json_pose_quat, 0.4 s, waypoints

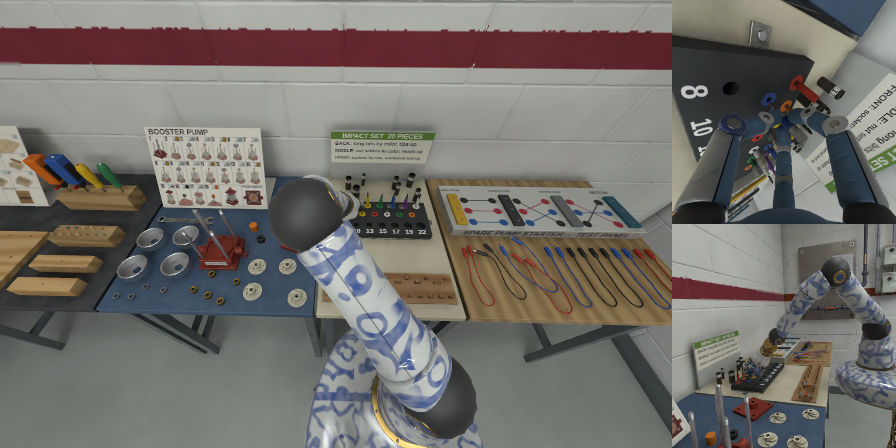R 626 123 76, 66 -16 -73, 71 -19 68, 10, tips 0 -11 146, 12 7 146, -12 7 146. Base. Camera 16 154 727, 63 2 -78, 3 -100 0
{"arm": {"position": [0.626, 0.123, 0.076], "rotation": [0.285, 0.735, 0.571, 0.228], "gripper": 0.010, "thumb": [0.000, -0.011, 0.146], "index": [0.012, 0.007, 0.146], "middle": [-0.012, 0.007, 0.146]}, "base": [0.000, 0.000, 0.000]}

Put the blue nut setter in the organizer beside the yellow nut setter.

{"arm": {"position": [0.630, 0.123, 0.070], "rotation": [0.304, 0.730, 0.565, 0.236], "gripper": 0.000, "thumb": [0.000, -0.012, 0.146], "index": [0.007, 0.007, 0.144], "middle": [-0.008, 0.005, 0.144]}}
